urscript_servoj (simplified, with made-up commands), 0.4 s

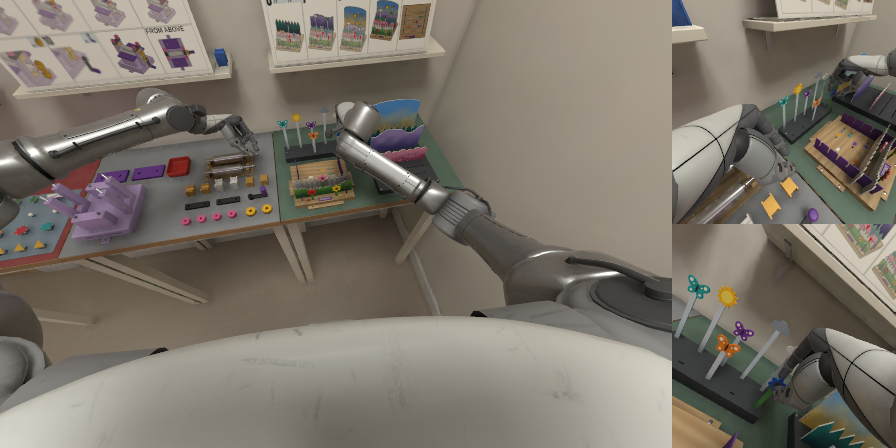R joints 42 22 -42 86 2 -61 52, 795 -96 104, 34 3 -94, 93 9 34, 4, tips 16 36 134, 17 65 135, 7 47 80, -11 43 71. L joints 59 61 -65 97 91 -40 34, 693 191 136, -25 -47 -85, -94 33 9, 3, tips 16 -37 134, 17 -65 136, 7 -47 80, -11 -43 71. Torso joints 757. Base. Camera 124 -6 619, 50 -5 -86, -11 -99 0
right: servoj([0.7372, 0.3866, -0.7374, 1.4991, 0.0409, -1.0599, 0.9073])
right: rq_move(245)
right: set_thumb([0.016, 0.036, 0.134])
right: set_index([0.017, 0.065, 0.135])
right: set_middle([0.007, 0.047, 0.080])
right: set_ring([-0.011, 0.043, 0.071])
left: servoj([1.0329, 1.0612, -1.1302, 1.6942, 1.5880, -0.7010, 0.5976])
left: rq_move(247)
left: set_thumb([0.016, -0.037, 0.134])
left: set_index([0.017, -0.065, 0.136])
left: set_middle([0.007, -0.047, 0.080])
left: set_ring([-0.011, -0.043, 0.071])
set_torso([0.757])
set_base([0.000, 0.000, 0.0000])

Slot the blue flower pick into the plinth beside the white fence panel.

right: servoj([0.7358, 0.3862, -0.7372, 1.4983, 0.0384, -1.0581, 0.9081])
right: rq_move(255)
right: set_thumb([0.017, 0.040, 0.134])
right: set_index([0.017, 0.061, 0.135])
right: set_middle([0.007, 0.047, 0.079])
left: servoj([1.0328, 1.0603, -1.1302, 1.6928, 1.5885, -0.7011, 0.5964])
left: set_index([0.017, -0.066, 0.135])
left: set_middle([0.007, -0.046, 0.080])
left: set_ring([-0.011, -0.044, 0.071])
set_base([0.000, 0.000, -0.0002])
